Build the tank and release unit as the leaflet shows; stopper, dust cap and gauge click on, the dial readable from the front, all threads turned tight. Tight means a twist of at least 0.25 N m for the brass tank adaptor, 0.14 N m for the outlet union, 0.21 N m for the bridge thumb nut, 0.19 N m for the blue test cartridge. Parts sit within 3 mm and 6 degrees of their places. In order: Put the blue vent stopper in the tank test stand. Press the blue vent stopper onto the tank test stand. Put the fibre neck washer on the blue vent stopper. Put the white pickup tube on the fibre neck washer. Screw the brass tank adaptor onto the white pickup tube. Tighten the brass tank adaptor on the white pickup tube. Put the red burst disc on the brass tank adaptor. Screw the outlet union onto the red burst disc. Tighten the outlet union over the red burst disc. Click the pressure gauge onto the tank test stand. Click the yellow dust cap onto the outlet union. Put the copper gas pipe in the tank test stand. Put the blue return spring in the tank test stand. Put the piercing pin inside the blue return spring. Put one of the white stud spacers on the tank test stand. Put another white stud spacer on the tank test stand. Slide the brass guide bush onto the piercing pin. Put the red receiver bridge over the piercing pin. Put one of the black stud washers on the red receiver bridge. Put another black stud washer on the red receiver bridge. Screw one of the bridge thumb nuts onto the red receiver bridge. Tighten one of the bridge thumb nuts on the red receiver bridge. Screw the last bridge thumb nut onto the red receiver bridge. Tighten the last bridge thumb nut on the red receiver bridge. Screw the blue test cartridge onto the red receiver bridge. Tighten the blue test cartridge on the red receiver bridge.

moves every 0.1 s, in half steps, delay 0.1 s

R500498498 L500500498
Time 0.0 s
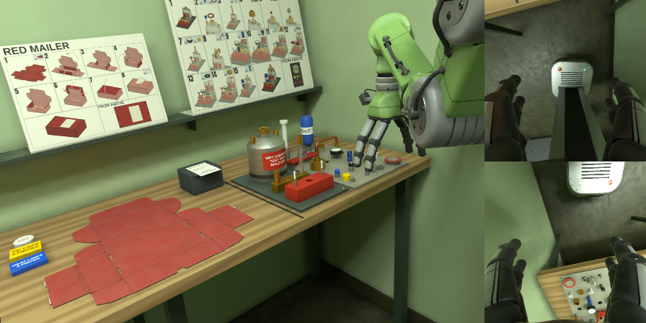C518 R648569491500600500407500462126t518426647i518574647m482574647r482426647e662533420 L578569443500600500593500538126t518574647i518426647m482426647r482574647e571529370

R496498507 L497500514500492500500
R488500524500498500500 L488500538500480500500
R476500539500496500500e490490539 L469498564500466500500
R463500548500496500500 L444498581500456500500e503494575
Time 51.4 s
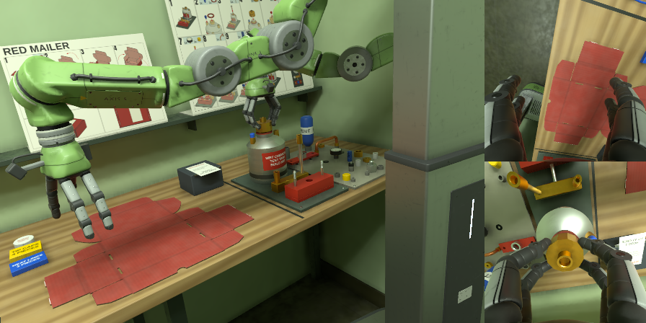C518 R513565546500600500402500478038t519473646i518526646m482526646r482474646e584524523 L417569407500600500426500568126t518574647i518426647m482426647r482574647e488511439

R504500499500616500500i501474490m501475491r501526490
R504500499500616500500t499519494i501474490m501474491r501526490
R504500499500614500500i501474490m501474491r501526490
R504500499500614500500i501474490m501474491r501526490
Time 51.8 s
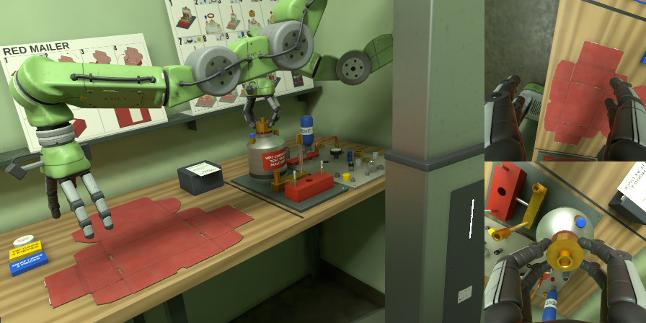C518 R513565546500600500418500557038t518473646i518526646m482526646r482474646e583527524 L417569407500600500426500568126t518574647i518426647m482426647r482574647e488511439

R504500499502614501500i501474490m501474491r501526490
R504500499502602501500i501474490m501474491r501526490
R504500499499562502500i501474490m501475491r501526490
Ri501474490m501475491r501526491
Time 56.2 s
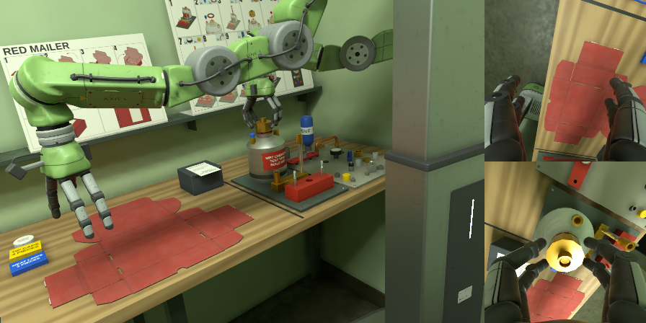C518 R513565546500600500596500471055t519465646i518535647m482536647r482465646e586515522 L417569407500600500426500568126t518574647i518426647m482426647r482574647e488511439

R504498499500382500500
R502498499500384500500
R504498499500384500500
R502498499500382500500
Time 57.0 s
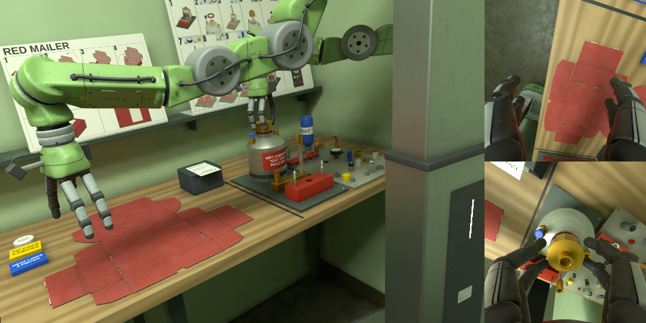C518 R513565546500600500520500598055t519465646i518535647m482536647r482465646e587508522 L417569407500600500426500568126t518574647i518426647m482426647r482574647e488511439

R502498499500420500500e498472499 Le496500499
R502500499500464500500
R502498499
hold
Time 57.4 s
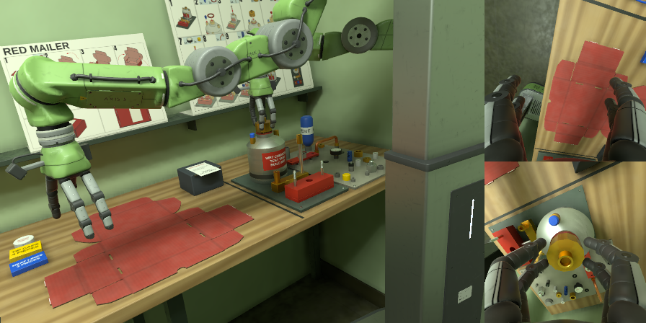C518 R513565546500600500474500597055t519465646i518535647m482536647r482465646e587504522 L417569407500600500426500568126t518574647i518426647m482426647r482574647e487511439

hold
hold
R502498499500502500500t500504500i500496500m500495500r500504500
R502498499500504500500t500510500i500490500m500490500r500510500
R502498499500506500500t500503500i500494500m500494499r500505500
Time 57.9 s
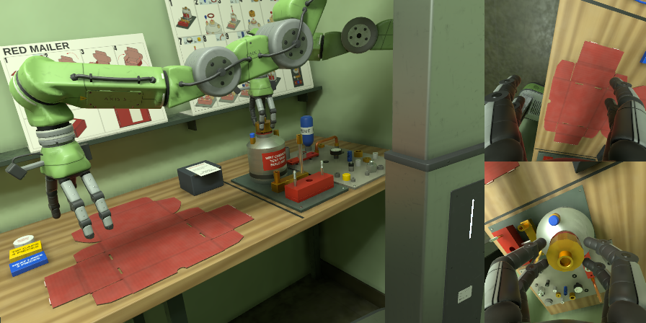C518 R513565546500600500475500597051t519467646i518534647m482533647r482467646e587504522 L417569407500600500426500568126t518574647i518426647m482426647r482574647e488511439

R502500499500506500500t500511497i500483496m500484495r500516496
Rt500519494i500473491m500473490r500526491
R504498499502512501500t500523492i500468487m500467487r500532487
R504496499502550501500r500531488
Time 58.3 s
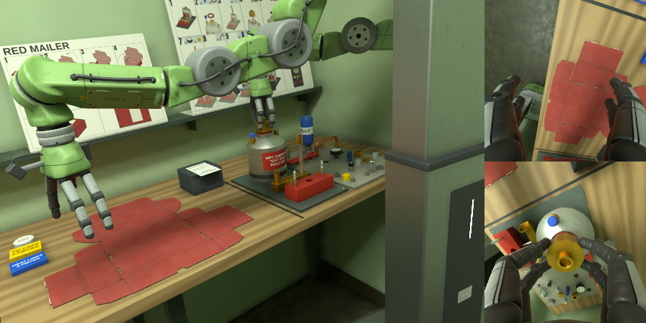C518 R513565546500600500478500598038t519473646i518526646m482527646r482473646e587505522 L417569407500600500426500568126t518574647i518426647m482426647r482574647e488511439

R502498499499590502500i500470488
R502496499499612502500
R504496499500616500500
R502498499500616500500
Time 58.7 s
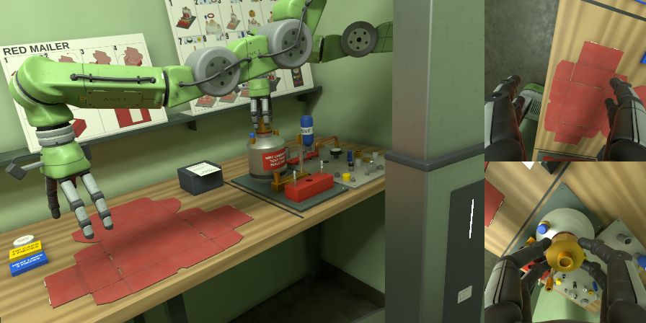C518 R513565546500600500540500592037t519473646i518526646m482527646r482474646e587509522 L417569407500600500426500568126t518574647i518426647m482426647r482574647e488511439

R502498499502616501500
R502496499502616501500
R502496499500616500500
R502498499500616500500
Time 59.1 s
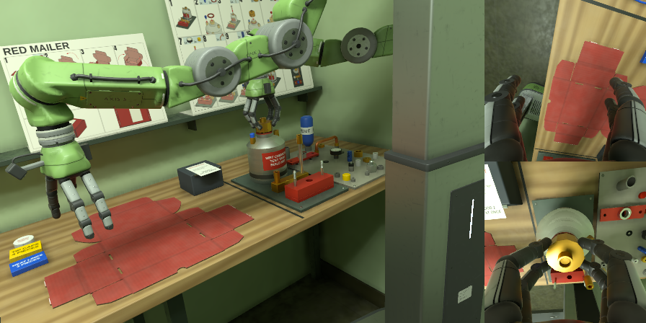C518 R513565546500600500594500533037t519473646i518526646m482527646r482474646e587513522 L417569407500600500426500568126t518574647i518426647m482426647r482574647e488511439

R502498499500618500500
R502496499500616500500
R502496499500616500500
R502498499500616500500
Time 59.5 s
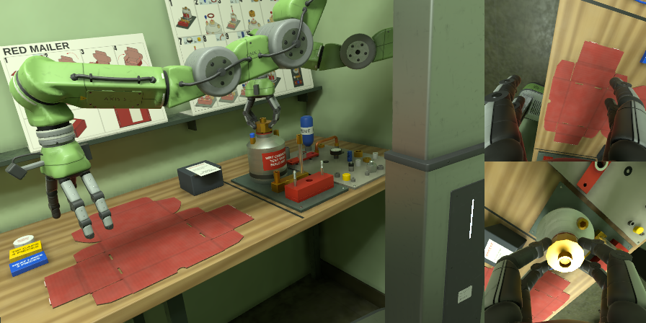C518 R513565546500600500588500453037t519473646i518526646m482527646r482474646e586517523 L417569407500600500426500568126t518574647i518426647m482426647r482574647e488511439

R502496499500618500500
R504496499500616500500
R502498499500616500500
R502498499500616500500
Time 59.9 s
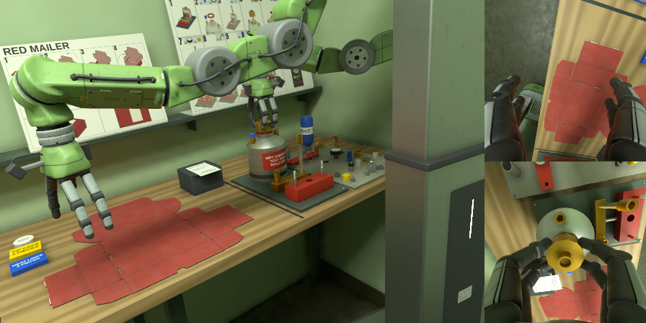C518 R513565546500600500525500403037t519473646i518526646m482527646r482474646e586520523 L417569407500600500426500568126t518574647i518426647m482426647r482574647e488511439

R504496499500616500500
R504498499500616500500
R502498499500616500500
R502496499500616500500
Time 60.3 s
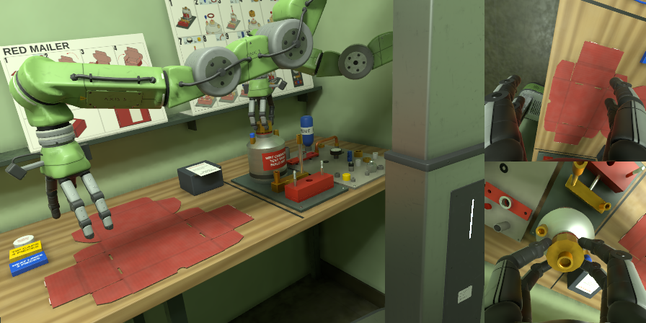C518 R513565546500600500446500416037t519473646i518526646m482527646r482474646e585523523 L417569407500600500426500568126t518574647i518426647m482426647r482574647e488511439

R504496499500616500500
R504498499499616502500
R502498499499618502500
R504496499500618500500
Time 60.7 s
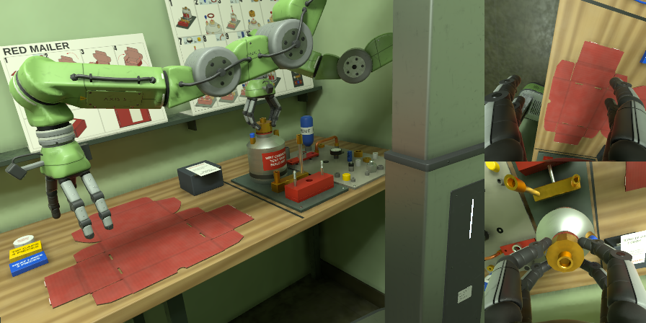C518 R513565546500600500401500483037t520473646i518526646m482527646r482474646e584526523 L417569407500600500426500568126t518574647i518426647m482426647r482574647e488511439

R504496499500616500500
R502498499500616500500
R502498499500616500500
R504496499500616500500
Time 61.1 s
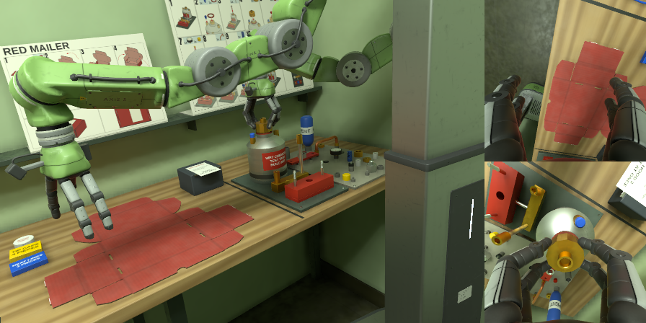C518 R513565546500600500421500561037t520474646i518526646m482527646r482474646e583528524 L417569407500600500426500568126t518574647i518426647m482426647r482574647e488511439

R502498499501608502500
R502498499501572502500
R504496499500528500500t499521493i501470488m501469488r501530488
hold
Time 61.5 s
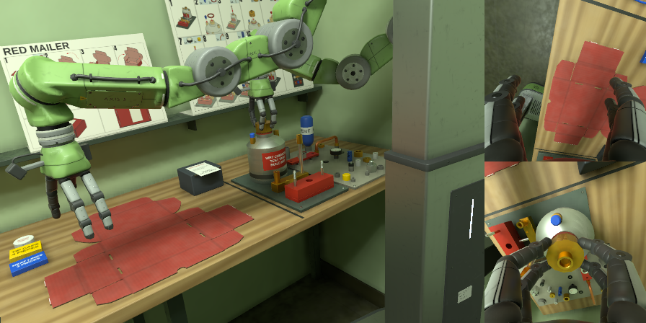C518 R513566546500600500472500596037t520474646i518526646m482527646r482474646e583529524 L417569407500600500426500568126t518574647i518426647m482426647r482574647e488511439

hold
Ri501470488m501469488r501530488
Ri501470488m501469488r501530488
Ri501470488m501469488r501530488
R504494499i501470488m501469488r501530488
Ri501470488m501469488r501530488
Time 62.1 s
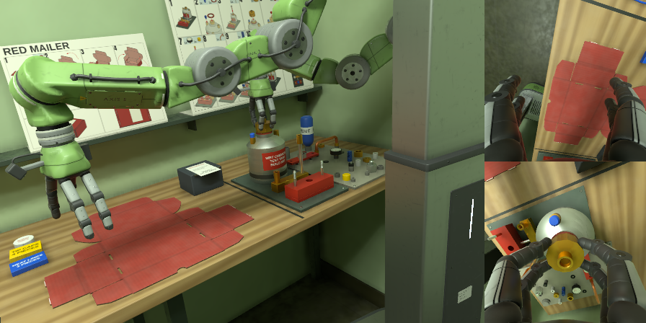C518 R513565546500600500471500596037t519474646i518526646m482527646r482474646e583529524 L417569407500600500426500568126t518574647i518426647m482426647r482574647e488511439

Ri501470488m501469488r501530488
Ri501470488m501469488r501530488
Ri501470488m501469488r501530488
Rt499511497i501484495m501484495r501516495
R504494499500498500500t500500499i500499500m500499500r500501500
R504494499500496500500t500499500i500501500m500501500r500499500
R504496499502494501500t500499500i500501500m500501500r500499500
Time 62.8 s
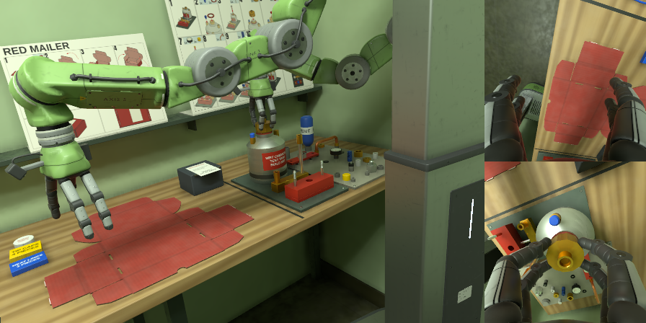C518 R513565546500600500471500596040t520472646i518528646m482528646r482472646e583529524 L417569407500600500426500568126t518574647i518426647m482426647r482574647e488511439

R504496499502470501500t500499500i500501500m500501500r500499500
R502498499500430500500t500498500i500502500m500502500r500498500
R502498499500398500500t499494500i500506500m500506500r500494500
R504500499500384500500i500506500r500494500
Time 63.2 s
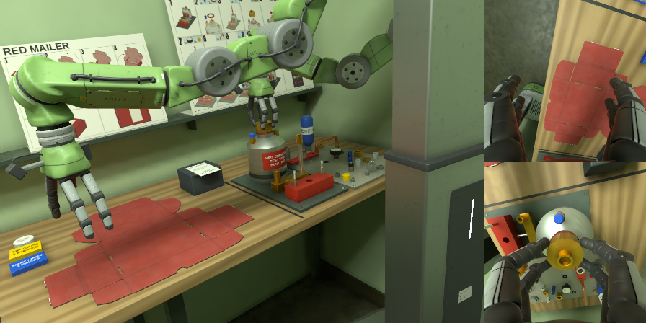C518 R513565546500600500441500581045t520470646i518530646m482530646r482470646e583528524 L417569407500600500426500568126t518574647i518426647m482426647r482574647e488511439

R505500497500382500500
R503500497500382500500
R502498499500384500500
R502498499500384500500
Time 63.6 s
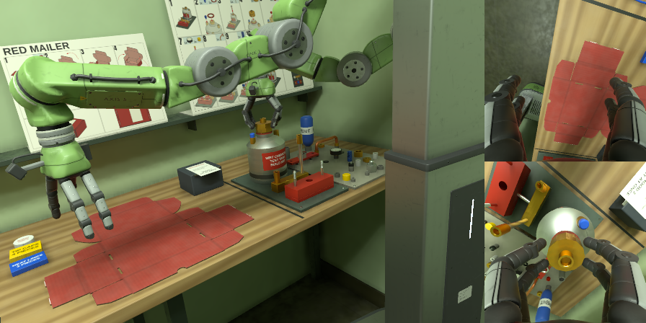C518 R514565546499600500401499511055t519465646i518535646m482535646r482465646e584527523 L417569407500600500426500568126t518574647i518426647m482426647r482574647e488511439

R502498499500384500500
R504498499501382498500
R504498499500382500500
R502498499500384500500
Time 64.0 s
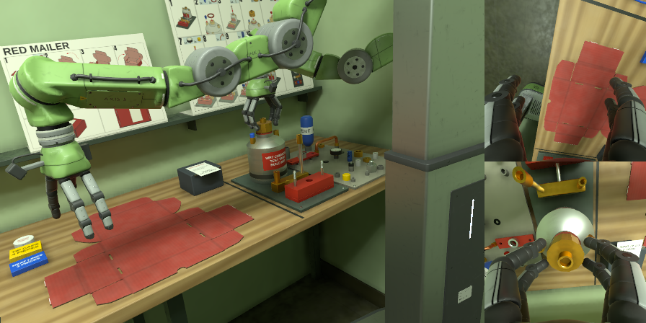C518 R514565546500600500425500434055t519465646i518535646m482535646r482465646e585524523 L417569407500600500426500568126t518574647i518426647m482426647r482574647e488511439

R502498499500384500500
R502498499502384501500
R504498499500384500500
R504498499500384500500
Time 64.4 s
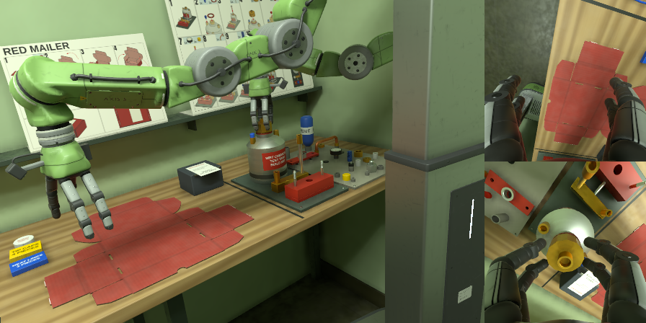C518 R513565546500600500498500400055t519465646i518535646m482535646r482465646e585522523 L417569407500600500426500568126t518574647i518426647m482426647r482574647e488511439

R502498499500384500500
R502498499502384501500
R502498499500382500500
R504498499500384500500
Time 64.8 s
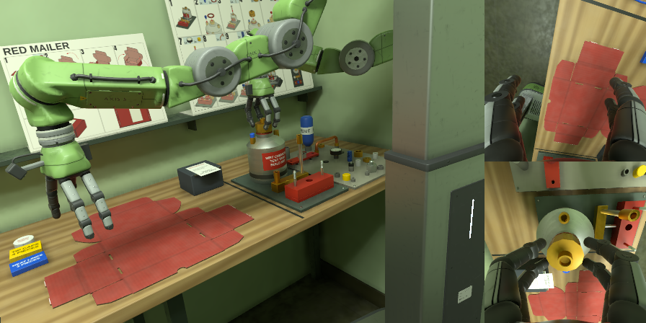C518 R514565546500600500572500431055t519465646i518535646m482535646r482465646e586518523 L417569407500600500426500568126t518574647i518426647m482426647r482574647e488511439

R502498499500384500500
R504500499500384500500
R502498499500384500500
R502498499499384502500
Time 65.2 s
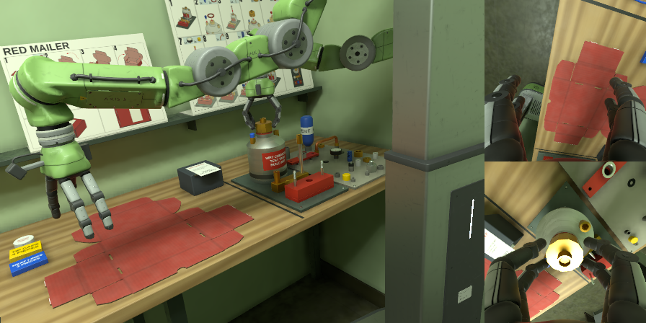C518 R514565546500600500600500506055t519465646i518535646m482535646r482465646e586515522 L417569407500600500426500568126t518574647i518426647m482426647r482574647e488511439

R502498499499382502500
R504498499500382500500
R504498499502384501500
R502498499502384501500
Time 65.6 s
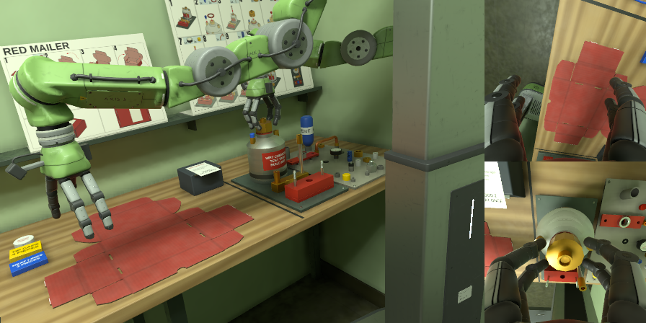C518 R514565546500600500563500578055t519465646i518535646m482535646r482465646e587512522 L417569407500600500426500568126t518574647i518426647m482426647r482574647e488511439

R502498499500384500500
R502498499500384500500
R504498501500408500500
R504498499500452500500
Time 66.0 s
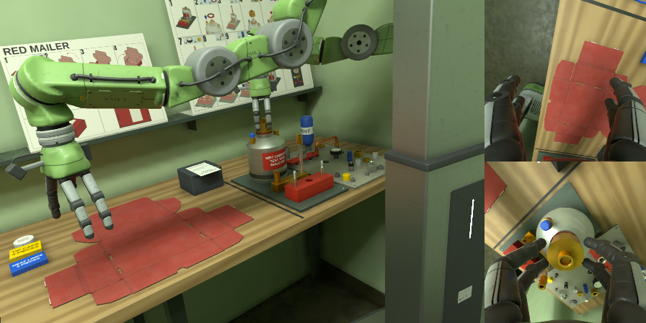C518 R514565546500600501486499599055t519465646i518535646m482535646r482465646e588508522 L417569407500600500426500568126t518574647i518426647m482426647r482574647e488511439

R502498499
hold
hold
R502498499500500500500
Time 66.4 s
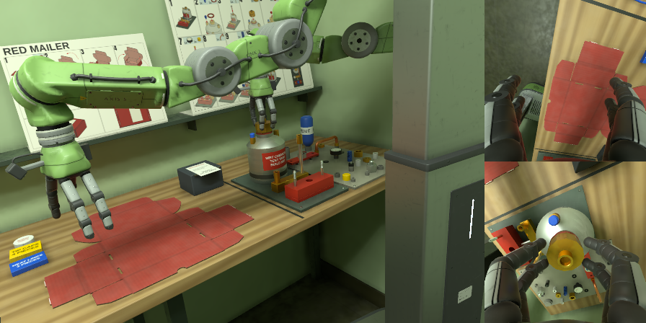C518 R513565546500600500474500597055t519465646i518535646m482535646r482465646e588508522 L417569407500600500426500568126t518574647i518426647m482426647r482574647e488511439

Rt500502500i500497500m500498500r500502500
R504498499500502500500t500508500i500492500m500492500r500508500
R504500499500504500500t500501500i500497500m500497500r500503500
R504498499500506500500t500509498i500486497m500486497r500514497
R502498499t500503500i500496500m500497500r500503500
R502498499500504500500t500498501i500501501m500502501r500499501
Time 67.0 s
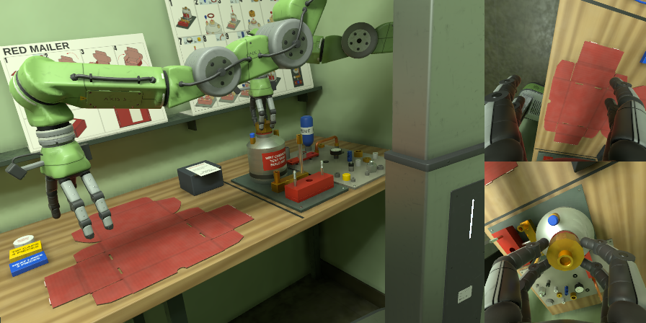C518 R514565546500600500477500597042t519471646i518529646m482528646r482473645e587508522 L417569407500600500426500568126t518574647i518426647m482426647r482574647e488511439

R502498499500512500500t500507499i500488497m500489498r500510498
R502500499499550502500t500517495i500475491m500475492r500524492
R502500499499590502500t500523492i500467487m500467487r500532487
R502498499500612500500m500469488
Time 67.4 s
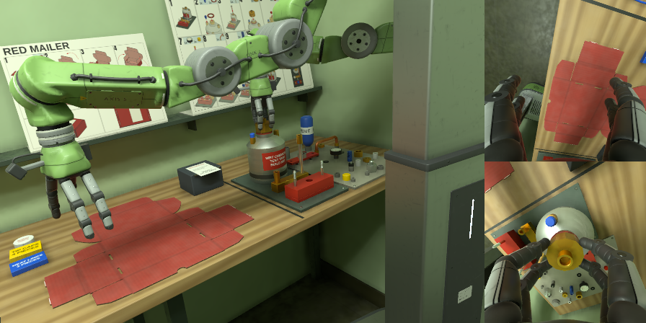C518 R514565546500600500500500600040t519472646i518527646m482526646r482474646e587510522 L417569407500600500426500568126t518574647i518426647m482426647r482574647e488511439

R502498499500616500500m500471488r500530488
R502498499502616501500
R502498499502616501500
R502498499500616500500
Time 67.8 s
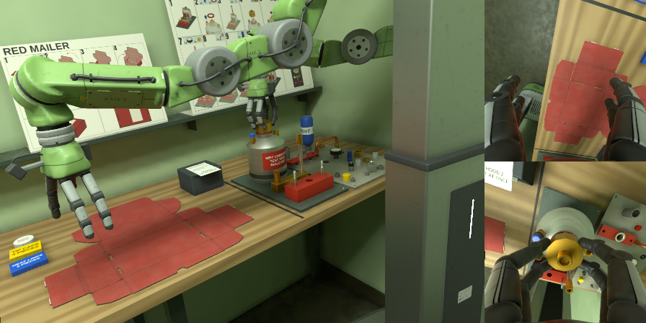C518 R514565546500600500573500568039t519472646i518527646m482525646r482474645e587514522 L417569407500600500426500568126t518574647i518426647m482426647r482574647e487511439

R502498501499616502500
R502498501500618500500
R502498501500618500500
R504498501500616500500
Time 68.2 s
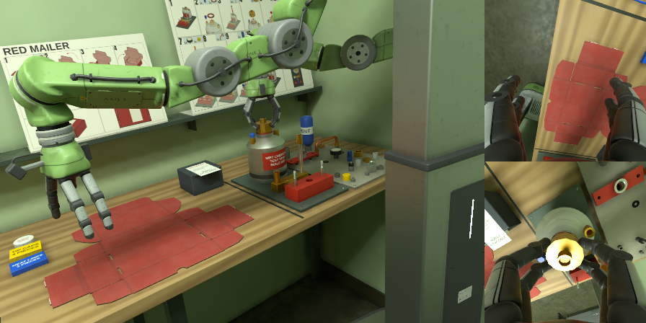C518 R514565545500600500600500492039t519472646i518527646m482525646r482474645e586517523 L417569407500600500426500568126t518574647i518426647m482426647r482574647e488511439

R504498501502616501500
R504498501502616501500
R504498501500616500500
R504498501500616500500
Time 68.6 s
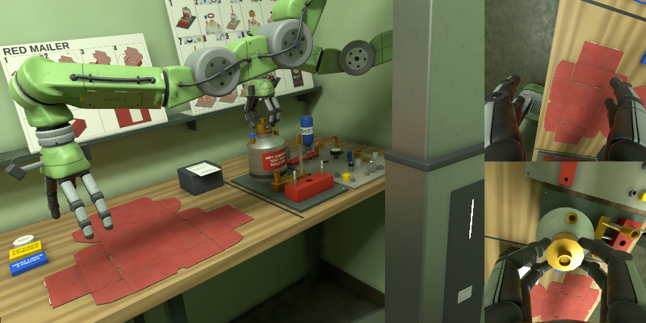C518 R513565545500600500562501422039t519472646i518527646m482525646r482474645e586521523 L417569407500600500426500568126t518574647i518426647m482426647r482574647e488511439

R506498502500618500500
R506498500500618500500
R506498500500616500500
R506498500500616500500
